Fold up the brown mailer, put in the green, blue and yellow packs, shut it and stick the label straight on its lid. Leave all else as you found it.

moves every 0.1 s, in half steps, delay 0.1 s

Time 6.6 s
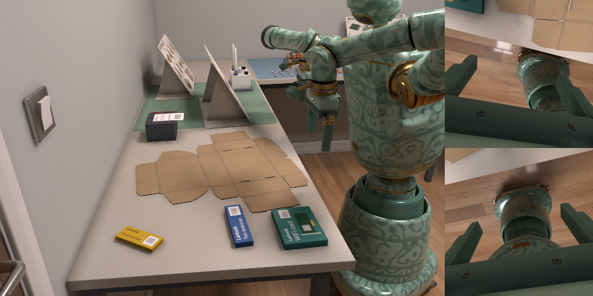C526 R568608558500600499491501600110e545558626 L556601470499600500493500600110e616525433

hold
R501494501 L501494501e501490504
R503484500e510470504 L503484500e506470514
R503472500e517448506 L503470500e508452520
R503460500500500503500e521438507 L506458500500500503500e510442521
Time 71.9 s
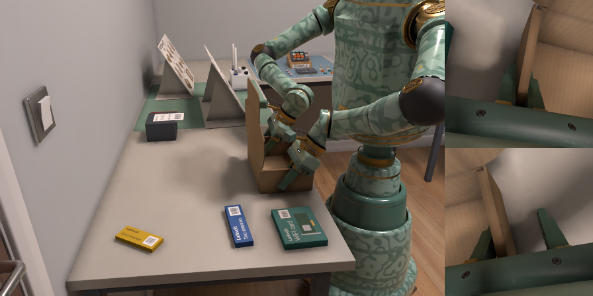C526 R525636530446584507497490599050e532570592 L531635469441581495491500600009e591557414

R502486473493492516500 L518456499501498501539
R503472475491492511500e496490487 L538432499503498492500
R520448489491494503500e489478500 L544424493502498482500
R540432506493494493500e484470515 L541432485502500473500
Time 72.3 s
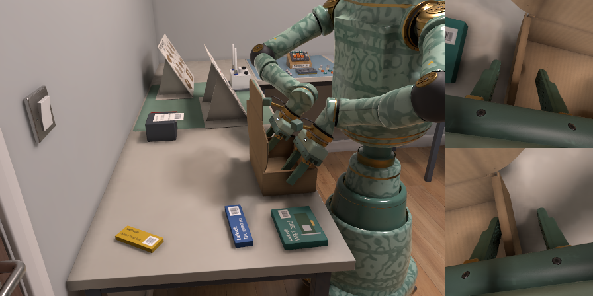C526 R526632525442581499492496600050e531570591 L537625468444583495489499599050e594554411

R541430519494496483500 L536444479503500469500
R534438526499498476500 L531452478503500466500
R528446528503500469500 L528454475502500465500
R525452528503500466500 L524456476503500466500
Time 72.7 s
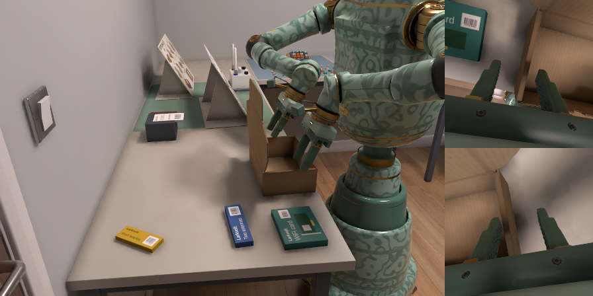C526 R534617530456590496489499599050e527560597 L545613463467594496489500599050e599540406

R522456528503500466500 L516472487504500479500
R521458527503500469500 L506488497
R514472517502502479500
hold
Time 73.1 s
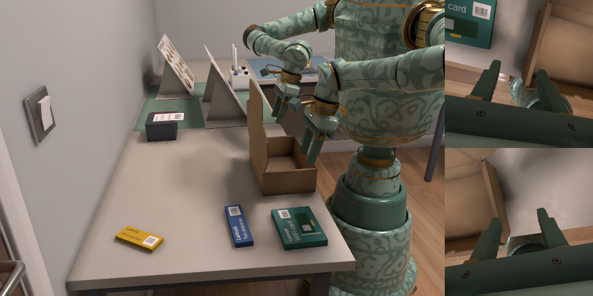C526 R538609535474596497489500599050e526555603 L547609461476597498489499599050e600537405

R501500501500500497500
R500500500
hold
hold
hold
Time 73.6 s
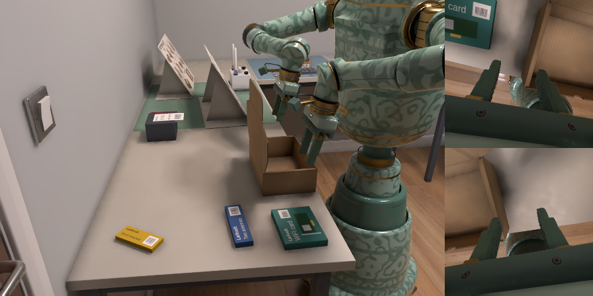C526 R538609535476597497489500599050e525554604 L547609461476597498489499599050e600536405

L503500500
L504498501
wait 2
L500500500
hold
L499502493499508499540
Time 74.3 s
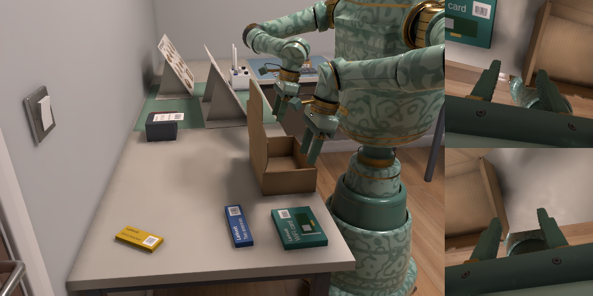C526 R538609535476597497489500599050e525554604 L547609461476597498489499599050e600536405

L496508482499524496540
L492512472500534494540
L492514466500538494520
L492514466500540494500
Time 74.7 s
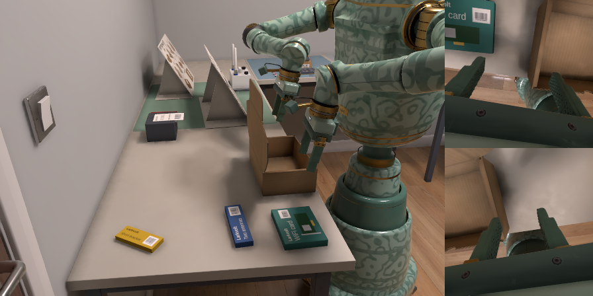C526 R538609535476597497489500599050e525554604 L546611458478598501504500600099e603537405

L492512466500538494500
L492512469499538496500e509496497
L493512467497538494500
L492512466497540494500
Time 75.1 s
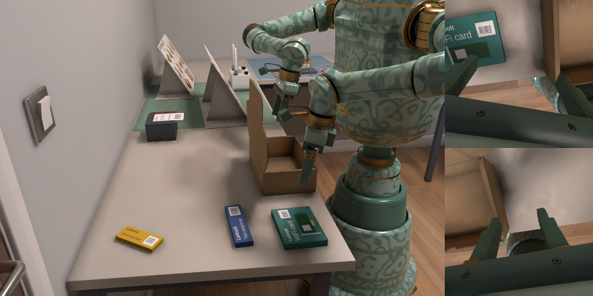C526 R538609535476597497489500599050e525554604 L544614451484598506532499595109e606537404

L492514466497540494500
L492514466496538496500
L492514466496538496500
L493512465496538496500
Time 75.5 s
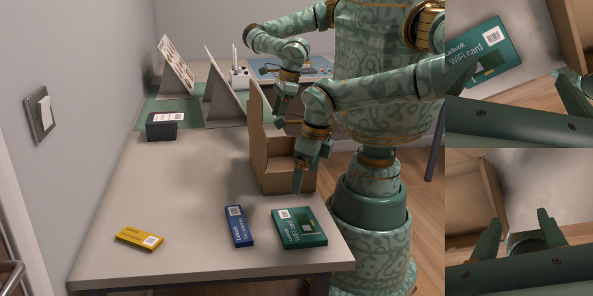C526 R538609535476597497489500599050e525554604 L542617444490599508557499582109e606538404

L492512466496538496500
L492512466494538497500
L492514466494540497500
L492512463494540497500
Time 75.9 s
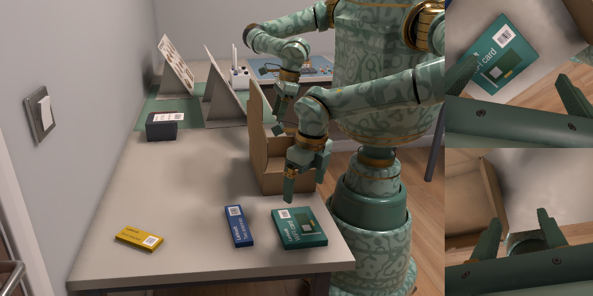C526 R538609535476597497489500599050e525554604 L541620436495600507578499563109e605539404

L492512463494538497500
L490512465496538499500
L490514465496538499500
L490512465493538499500
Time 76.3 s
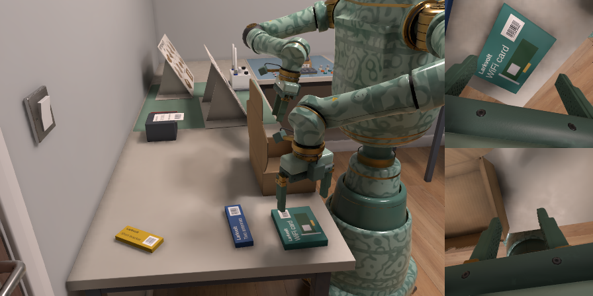C526 R538609535476597497489500599050e525554604 L538623428499600504594499535109e602541405

L490512465493538499500
L493508473494530500500
L497504486
L500500497499504501500e497494500
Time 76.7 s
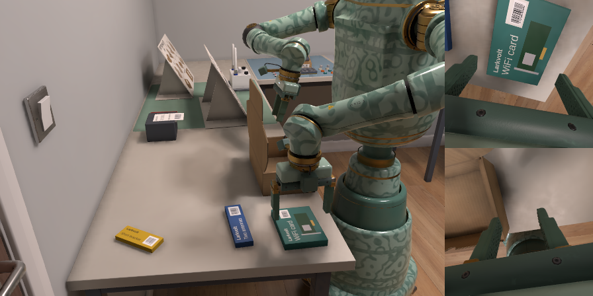C526 R538609535476597497489500599050e525554604 L537625421501600500599499513109e601542406

hold
hold
hold
L503524523
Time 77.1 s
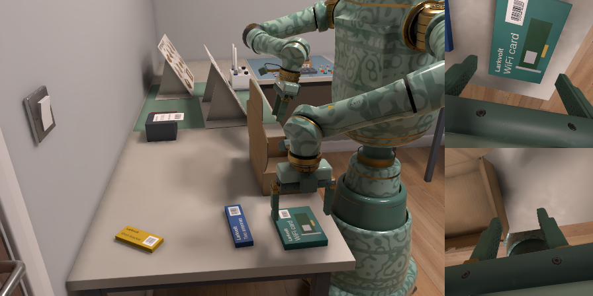C526 R538609536476597497489500599050e525554604 L537625421500600500599500511109e601541406

L503548542
L501558535
L500552517
L501542504
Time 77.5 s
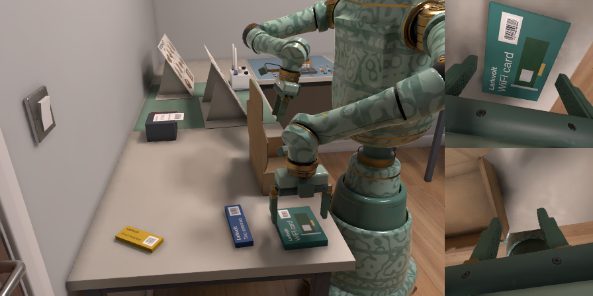C526 R538609536476597497489500599050e525554604 L537633427500600500599500511109e598545407

L500530503
L501516501
hold
hold
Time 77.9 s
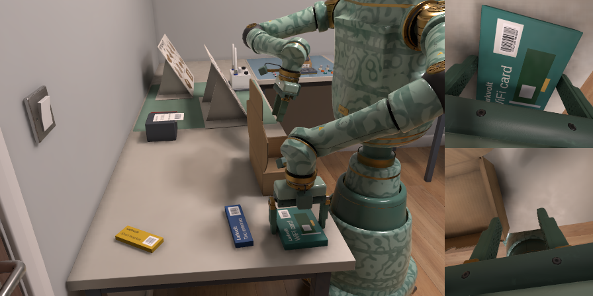C526 R538609535476597497489500599050e525554604 L537640428500600500599500512109e596549409

L501500501500502500497
hold
L501500501501500499497
hold
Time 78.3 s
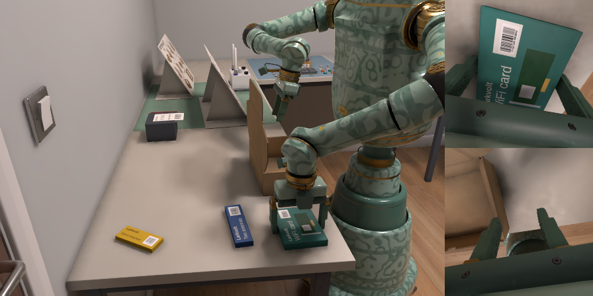C526 R538609535476597497489500599050e525554604 L537640428500600500599500511107e596549409

L501500499499500499497
hold
L501500499500500500497
hold
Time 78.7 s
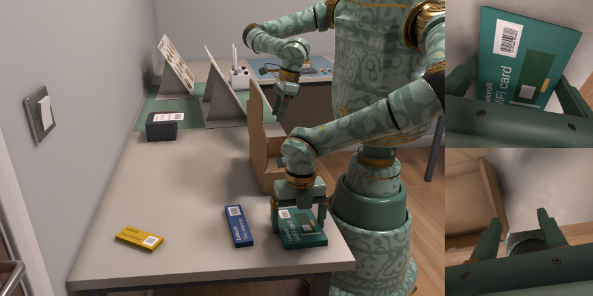C526 R538609536476597497489500599050e525554604 L537640428500600500599500511101e596549409

L501500501501500499497
hold
hold
hold
L503456503
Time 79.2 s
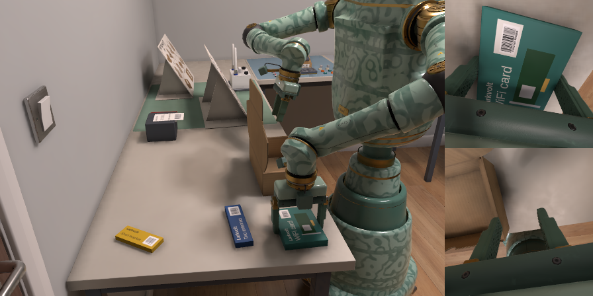C526 R538609535476597497489500599050e525554604 L537640428500600500599500511098e596549409

L507414507
L518398524
L532406541e527454485
L539416557
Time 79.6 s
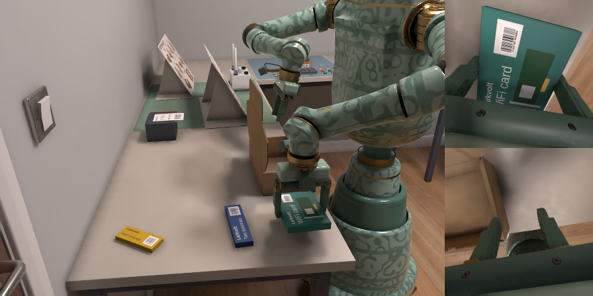C526 R538609535476597497489500599050e525554604 L539627430500600500599500511098e600543406

L539424568
L532438581500502500500
L523452592
L509474600
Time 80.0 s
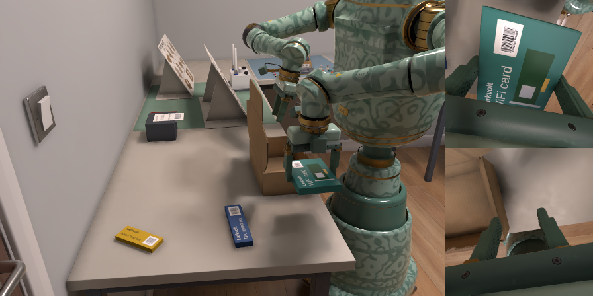C526 R538609535476597497489500599050e525554604 L546611444500600500599500511098e603536404

L498494606
L489508609500502497500
L485514607
L484516606
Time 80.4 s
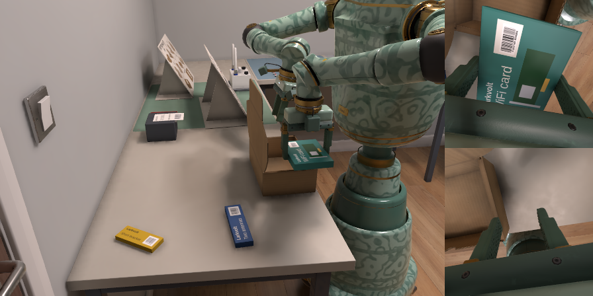C526 R538609535476597497489500599050e525554604 L546609468501600499600499510098e584535414

L482516605501500501500
L484518606
L484518597
L490510564e459504549
